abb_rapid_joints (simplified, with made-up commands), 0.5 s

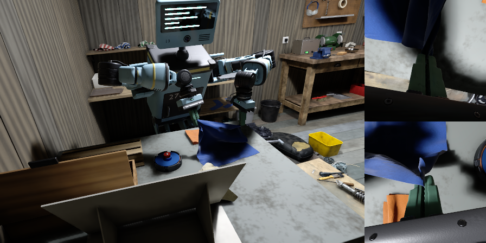R joints 144 36 -106 123 -99 72 80, 490 -107 141, 41 9 -91, 16 -99 -2, 2. L joints 135 26 -103 92 -76 84 -33, 532 113 106, -3 0 -100, -99 11 3, 3. Torso joints 361. Base. Camera 1285 -496 558, -84 34 -42, 40 91 -7
T_ROB_R: MoveAbsJ [144.4,35.7,-105.8,122.8,-98.9,71.7,80.3], v10, fine, tool0;
T_ROB_R: g_MoveTo 2.0;
T_ROB_L: MoveAbsJ [134.7,26.4,-102.9,92.1,-76.0,84.0,-32.7], v10, fine, tool0;
T_ROB_L: g_MoveTo 2.6;
Set_torso [361.0];
Set_base [0.0,0.0,0.0];

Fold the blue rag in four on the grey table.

T_ROB_R: MoveAbsJ [144.9,35.7,-106.1,128.0,-102.2,72.7,82.5], v50, fine, tool0;
T_ROB_R: g_MoveTo 4.8;
T_ROB_L: MoveAbsJ [134.5,27.2,-102.8,94.5,-75.1,84.6,-31.3], v40, fine, tool0;
T_ROB_L: g_MoveTo 5.3;
